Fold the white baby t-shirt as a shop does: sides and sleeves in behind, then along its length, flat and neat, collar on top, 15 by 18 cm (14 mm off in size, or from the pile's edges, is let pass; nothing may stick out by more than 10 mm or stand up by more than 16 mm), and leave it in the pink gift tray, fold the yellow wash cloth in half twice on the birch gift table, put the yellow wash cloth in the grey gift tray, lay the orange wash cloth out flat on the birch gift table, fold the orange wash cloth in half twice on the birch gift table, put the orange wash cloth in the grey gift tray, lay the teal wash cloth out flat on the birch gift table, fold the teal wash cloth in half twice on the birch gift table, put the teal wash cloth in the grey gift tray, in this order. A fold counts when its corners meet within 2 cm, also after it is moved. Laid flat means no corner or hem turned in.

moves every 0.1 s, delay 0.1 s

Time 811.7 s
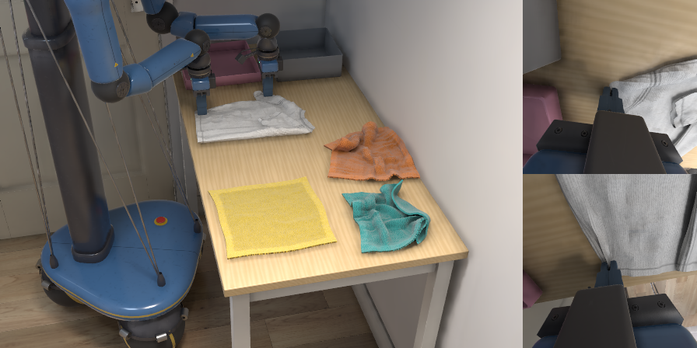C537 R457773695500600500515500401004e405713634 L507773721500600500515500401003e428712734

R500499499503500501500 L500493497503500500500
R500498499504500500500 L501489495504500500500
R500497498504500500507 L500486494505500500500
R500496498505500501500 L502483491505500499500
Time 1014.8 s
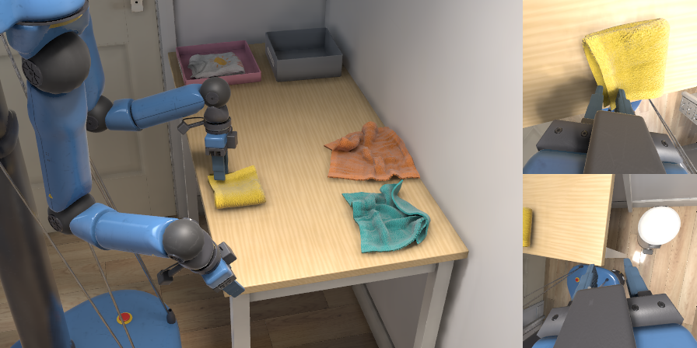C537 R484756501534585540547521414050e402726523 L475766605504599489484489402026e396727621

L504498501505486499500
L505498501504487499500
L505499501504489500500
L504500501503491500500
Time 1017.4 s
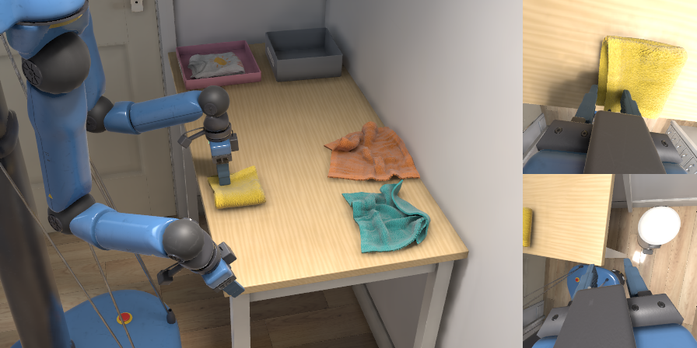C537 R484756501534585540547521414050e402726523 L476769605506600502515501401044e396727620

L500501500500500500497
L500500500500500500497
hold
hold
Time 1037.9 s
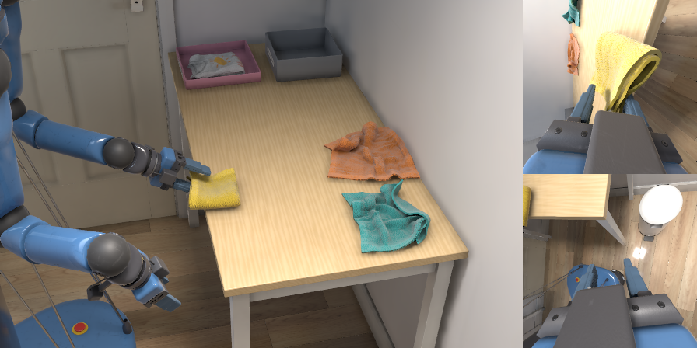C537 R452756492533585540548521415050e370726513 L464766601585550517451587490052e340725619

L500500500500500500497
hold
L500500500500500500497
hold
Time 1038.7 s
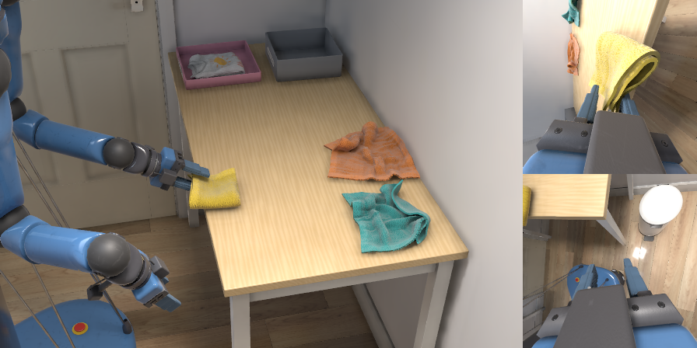C537 R452756492533585540548521415050e370726513 L464766601585550517451587490037e341725619

L500500500500500500497
hold
L500500500500500500497
hold
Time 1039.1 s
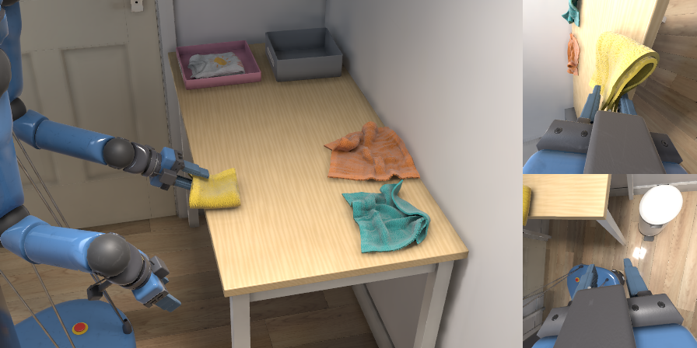C537 R452756492533585540548521415050e370726513 L464766601585550517451587490031e341725619

L500500500500500500497
hold
L500499500500500500497
hold
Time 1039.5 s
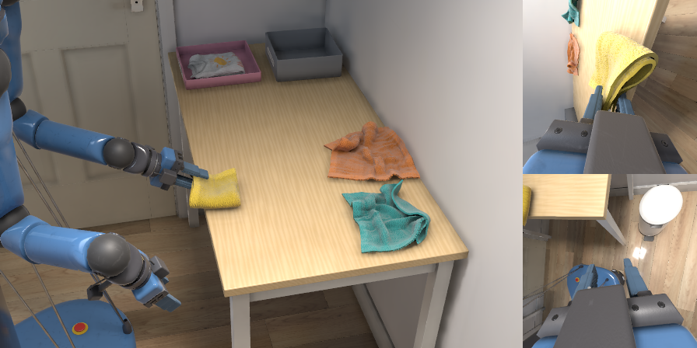C537 R452756492533585540548521415050e370726513 L464767601585550517451587490025e341725619

L500500500500500500497
hold
L500500500500500500497
hold
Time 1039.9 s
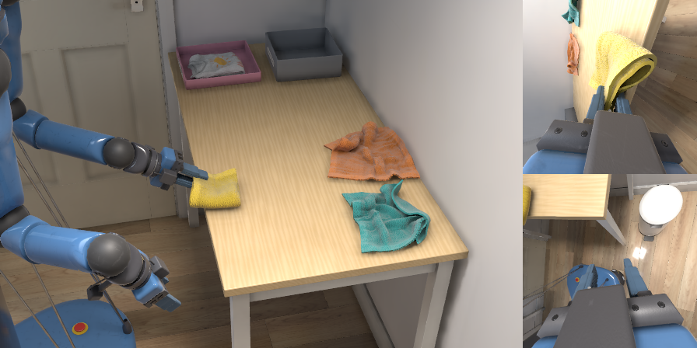C537 R452756492533585540548521415050e370726513 L464766601585550517451587490022e341725619

L500499500500500500497
hold
L500500500500500500497
hold
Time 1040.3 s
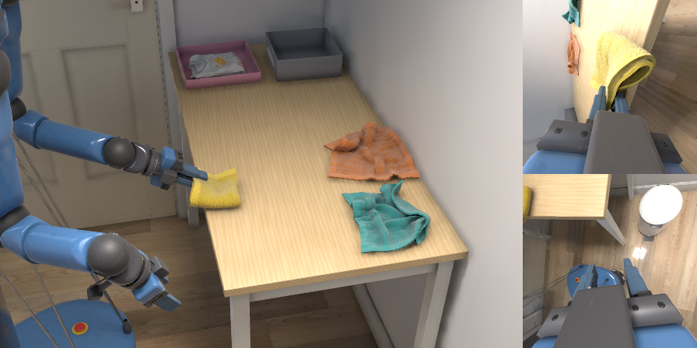C537 R452756492533585540548521415050e370726513 L464766601585550517451586490017e341725619

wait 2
L500500500500500500497
hold
L500499500500500500497
hold
L499500500500500500497
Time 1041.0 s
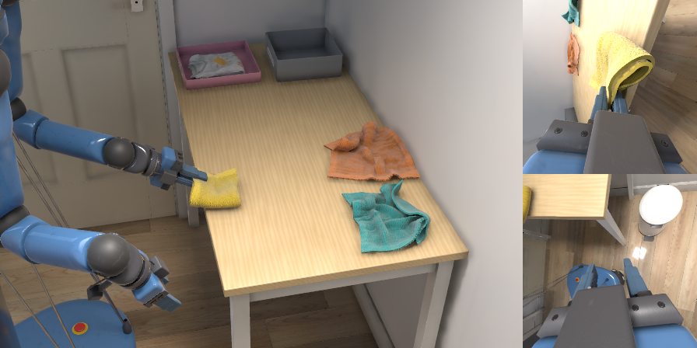C537 R452756492533585540548521415050e370726513 L464766601585550517451586490013e341725619

hold
L500499500
L501494501
L503488501499500502500
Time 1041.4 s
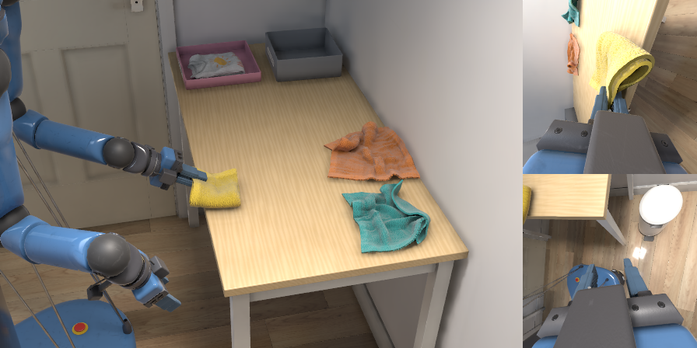C537 R452756492533585540548521415050e370726513 L464766601585550517451586490013e340725619

L504482501499500504500
L505476501499500504500
L507472502499500504500
L509470504499500505500
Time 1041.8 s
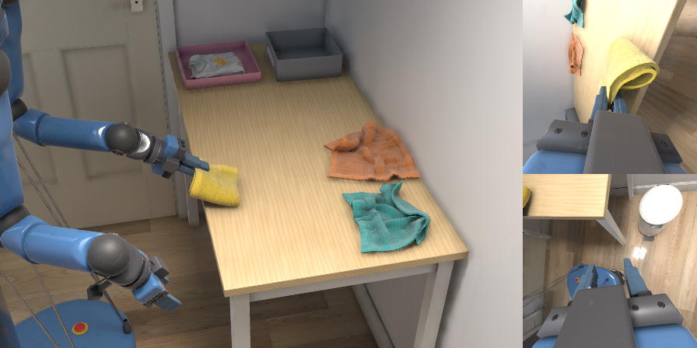C537 R452756492533585540548521415050e370726513 L466757601582555516446584489013e342725618

L510468507499500504500
L510468510500500504500
L510469512500500504500
L511471513499500504500
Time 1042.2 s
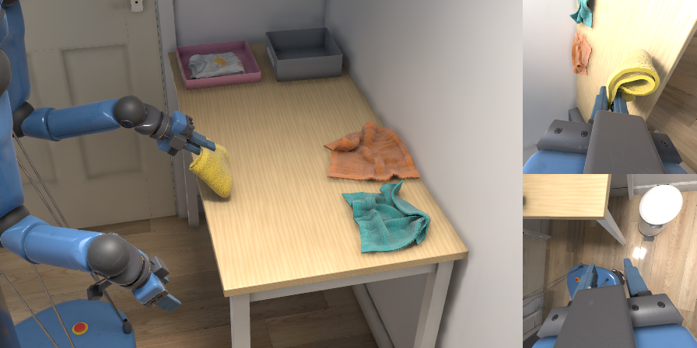C537 R452756492533585540548521415050e370726513 L470743605578560516441580489013e348726615

L512475515499500503497
L512480516499500503500
L513485516500500503500
L513487517500499502500
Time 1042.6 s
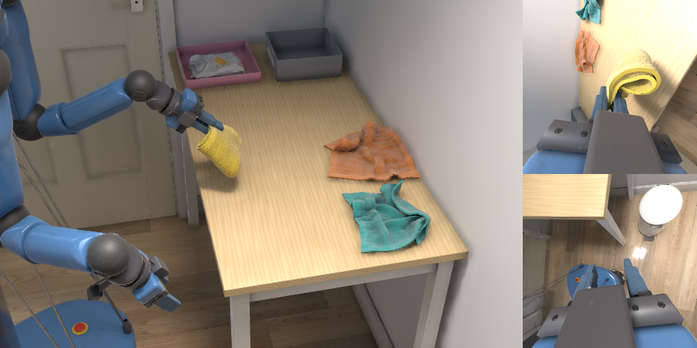C537 R452756492533585540548521415050e370726513 L476733612575564515437576488013e360727612

L513488519
L514489520500500502500
L514490521
L515490523500500501500
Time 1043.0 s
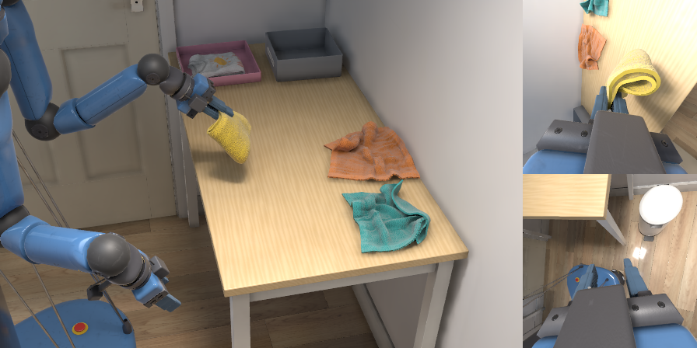C537 R452756492533585540548521415050e370726513 L482728619574566515435575488013e367727612

L515491524499499501500
L515492525499499502500
L515492527500500502500
L516493528
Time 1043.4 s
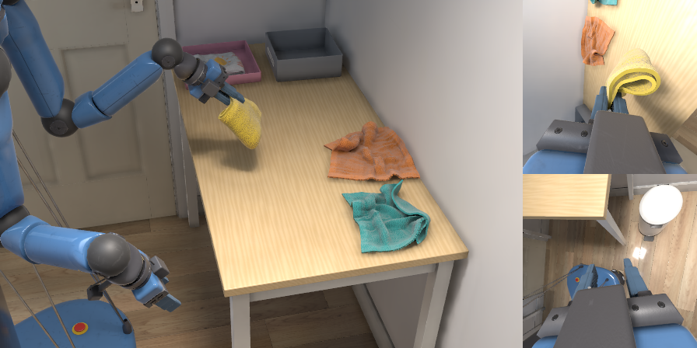C537 R452756492533585540548521415050e370726513 L489724632572568514433573487013e379725615

L516494529500500501500
L516494531500500502500
L517495532
L518496532500499501500
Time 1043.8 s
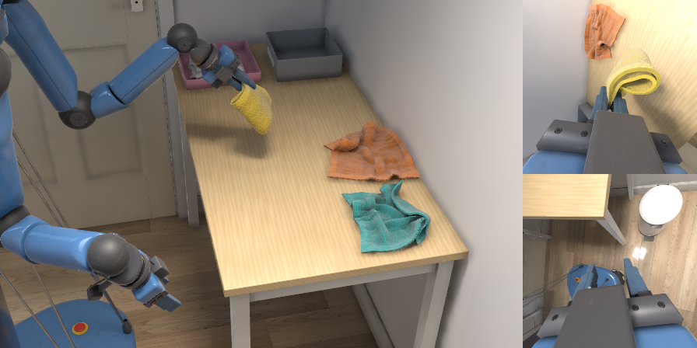C537 R452756492533585540548521415050e370726513 L496722644571569514432572487013e386723618

L517497531499499501500
L515498529499500501500
L511498523500500501500
L507499516
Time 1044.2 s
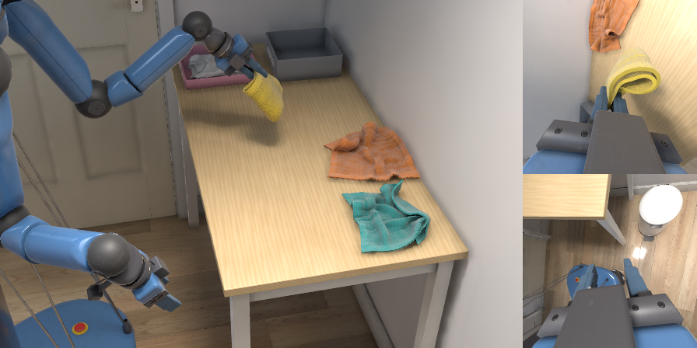C537 R453756492533585540548521415050e370726513 L503721657570570514431571486013e395719624

L504499508
L501499502
hold
L499500500500500501500
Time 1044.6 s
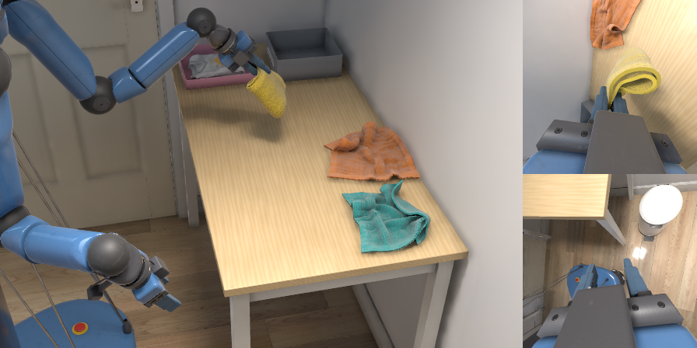C537 R452756492533585540548521415050e370726513 L505721660570570514431571486013e398717627

L500500500
hold
hold
hold
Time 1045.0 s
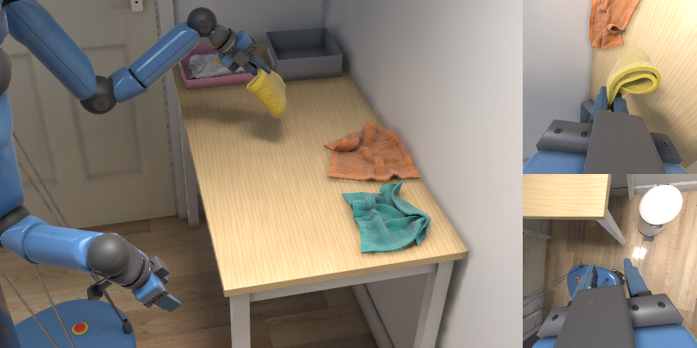C537 R452756492533585540548521415050e370726513 L505721660569571514431571486013e398717627

hold
hold
hold
B502504500
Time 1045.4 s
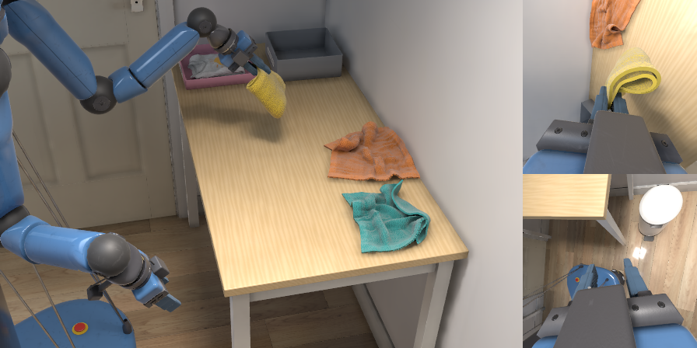C537 R452756492533585540548521415050e370726513 L505721660569571514431571486013e398717627

B505512500
B510520499
B514527499
B517534500
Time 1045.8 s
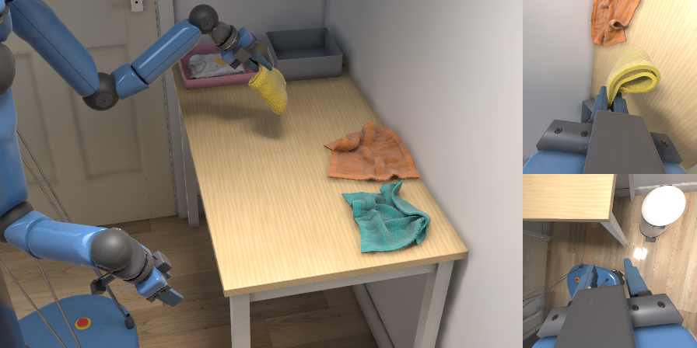C537 R454756497534585540547521415050e371726518 L507721665569571514431571486013e399717631

B519540500
B522546499
B525550498
B527554499
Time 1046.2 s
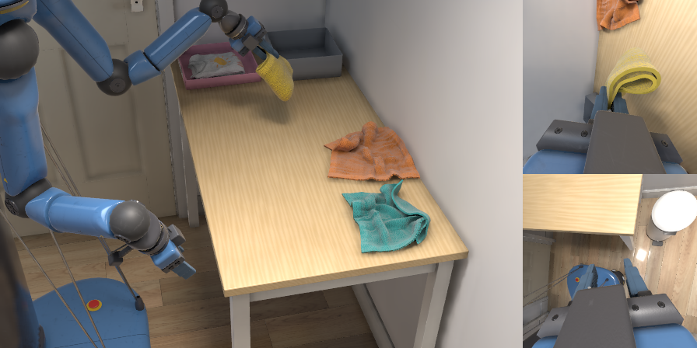C537 R460756520534585540547521414050e378726543 L513721688569571514431571486013e406717656

B529558499
B530561499
B530561498
B530561499
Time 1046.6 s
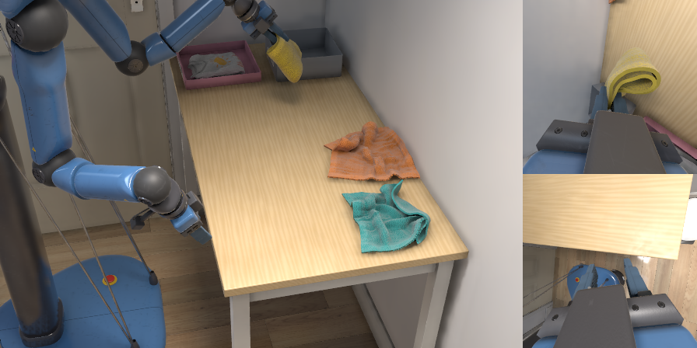C537 R467756545534585539547521414050e383726564 L521721713569571514430571486013e412717677

B530562499
B530560499
B529558499
B527554499
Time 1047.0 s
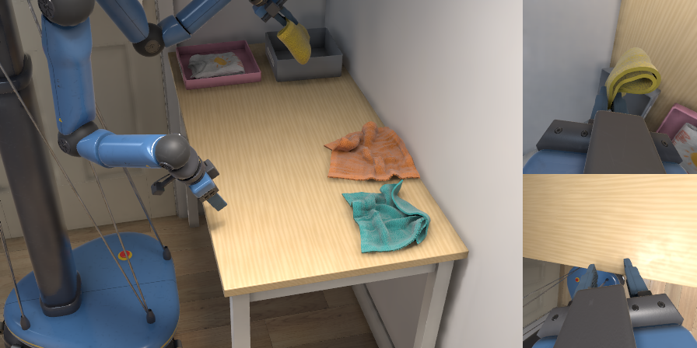C537 R474756574534585539547521414050e391726593 L529721741569571513430571487013e421717706

B525550499
B522546499
B519540499
B516533499
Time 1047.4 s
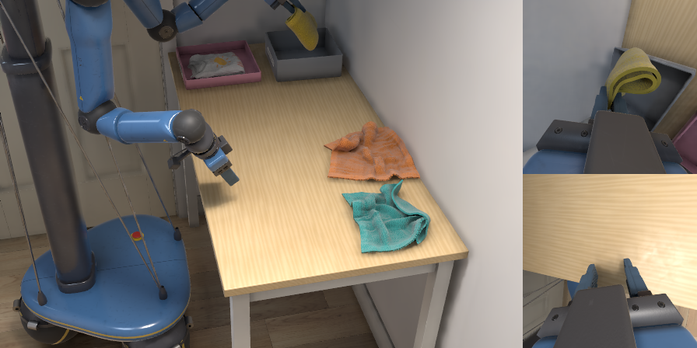C537 R481756597534586539546521414050e398726617 L536722764569571513430570487013e428717730

B514527499
B510520500
B506512500
hold
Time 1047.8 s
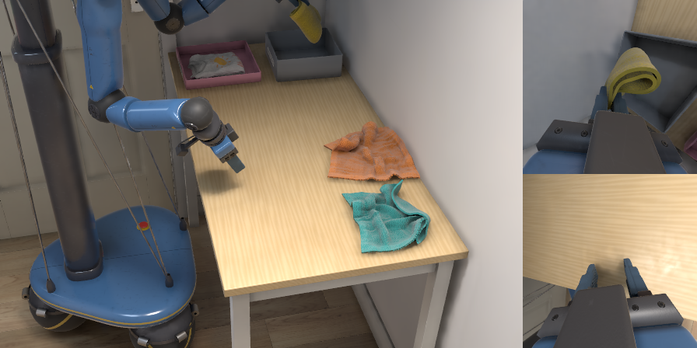C537 R484756609534586539546521414050e402726631 L539722776569571513430570487013e432717743

hold
hold
hold
hold
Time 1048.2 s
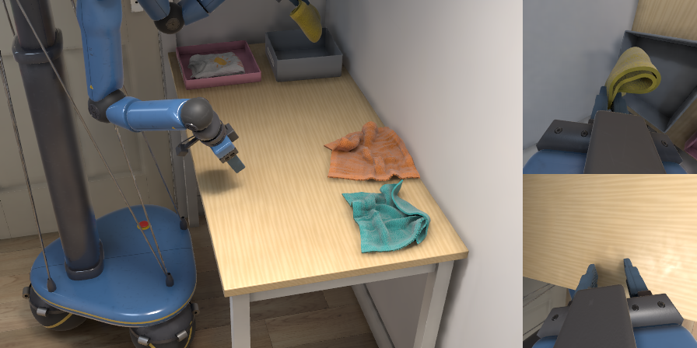C537 R484756608534585539546521414050e402726631 L539721775569571513430571487013e432717744

hold
hold
hold
hold
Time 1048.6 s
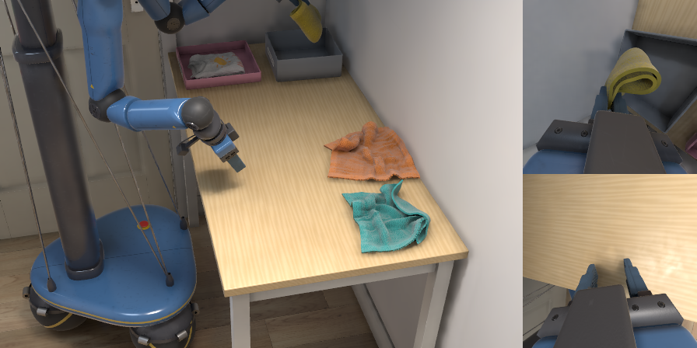C537 R484756609534586539546521414050e402726632 L539721776569571513430571487013e432717744

hold
hold
L502502502
L505505504
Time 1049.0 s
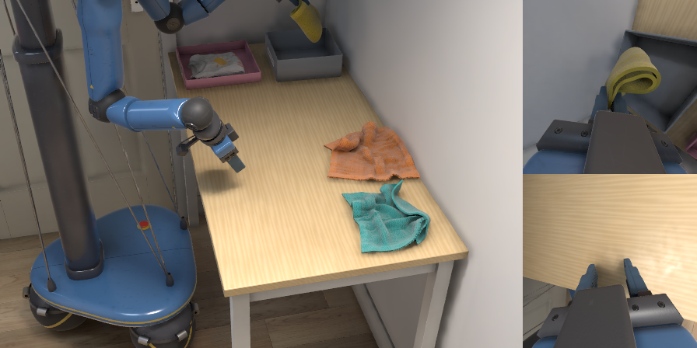C537 R484756608534585539546521414050e402726632 L539721776569571513430571487013e432717744

L508508506
L509510508
L510512509500499501500
L511513509
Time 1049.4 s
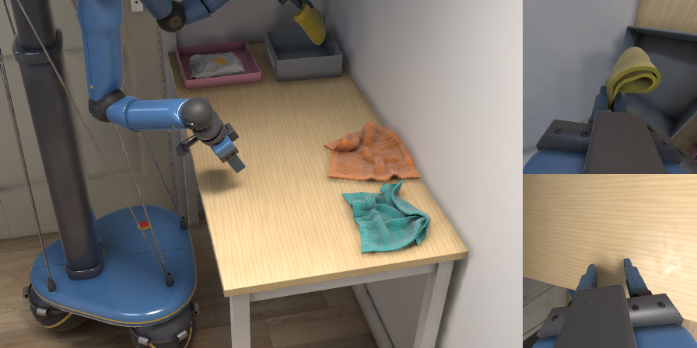C537 R484756608534585539546521414050e402726632 L544726779569571513430570487013e434716746

L510514507
L509516506500500501500
L509516504
L508516503500500501500
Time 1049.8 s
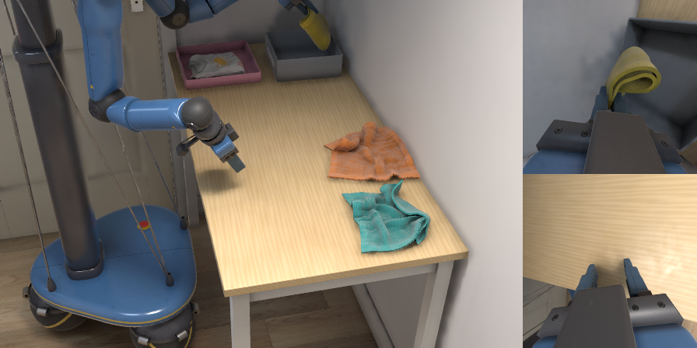C537 R484756608534585539546521414050e402726632 L548733782568572514429569486013e437714747

L507518501499500502500
L507519501
L506519501500500501500
L505519501500500502500
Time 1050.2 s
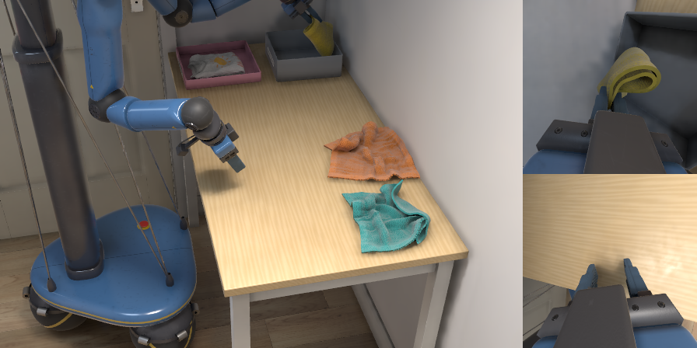C537 R484756608534585539546521414050e402726632 L551740782567573513428568486013e438713747

L502518501
L498518500500500502500
L493518498499500502500
L489517497499500503500
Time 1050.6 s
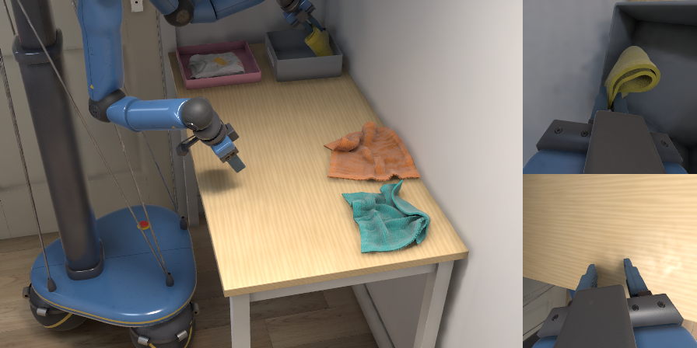C537 R484756608534585539546521414050e402726632 L552749783565575513426566486013e439713747

L487516498500500503500
L486514498500500503500
L485514497499500503500
L485513497499500504500
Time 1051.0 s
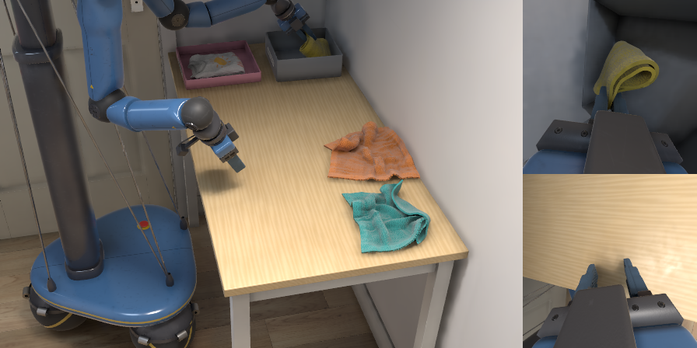C537 R484756608534585539546521414050e402726632 L546756781562578512424563485013e435715746

L486512497499500505500
L488510497499500505500
L491508498499500504500
L494506499499500503500
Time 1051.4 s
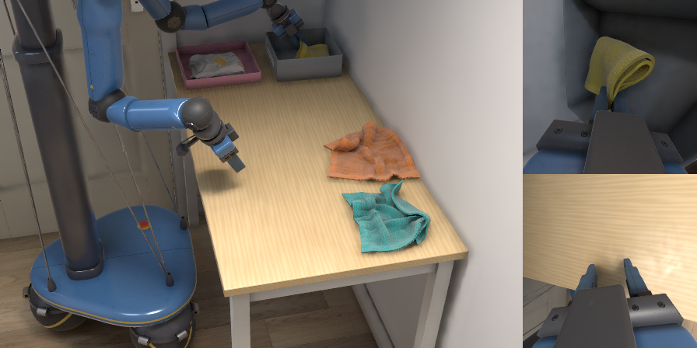C537 R484756608534585539546521414050e402726632 L540761780556582511420557484013e432717745

L496503499
L498501500500500501500
L500500500
hold
